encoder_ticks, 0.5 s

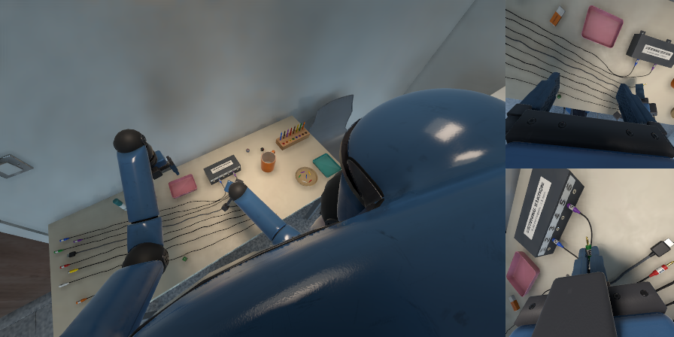R joints -7 -7 91 -15 -56 67, 494 -212 67, 50 -16 -85, -73 -61 -32, 8. L joints -20 31 85 1 -114 -159, 578 31 287, 4 -4 -100, 0 -100 4, 94. Torso joints 788. Base. Camera 87 -39 940, 44 -30 -85, -57 -82 0
1966,1969,3083,1874,1414,2813,8,1824,2403,3020,2065,754,234,94,788,0,0,2048

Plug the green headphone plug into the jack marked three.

2008,2081,2990,1985,1308,2336,0,1824,2403,3020,2065,754,234,94,788,0,0,2048
